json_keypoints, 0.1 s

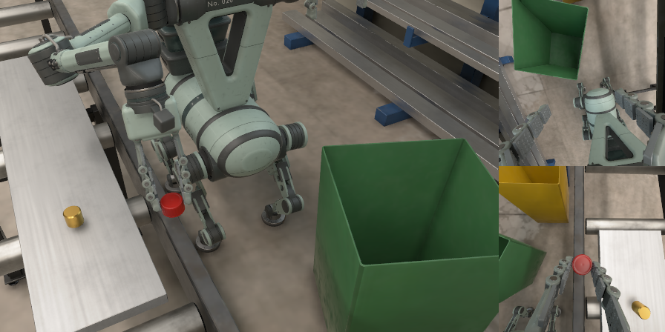R 695 -383 824, 38 -2 -92, -20 -98 -6, 38. L 473 90 967, 0 0 -100, 0 -100 0, 116. Camera 1260 -521 1382, -67 34 -66, 45 89 0
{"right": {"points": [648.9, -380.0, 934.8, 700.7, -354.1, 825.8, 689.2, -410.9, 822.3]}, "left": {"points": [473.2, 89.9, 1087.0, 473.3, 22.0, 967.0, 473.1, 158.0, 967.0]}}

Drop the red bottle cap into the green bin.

{"right": {"points": [645.6, -331.6, 929.0, 696.4, -303.7, 820.5, 686.1, -356.8, 815.6]}, "left": {"points": [473.2, 90.0, 1087.0, 473.3, 22.0, 967.0, 473.1, 158.0, 967.0]}}
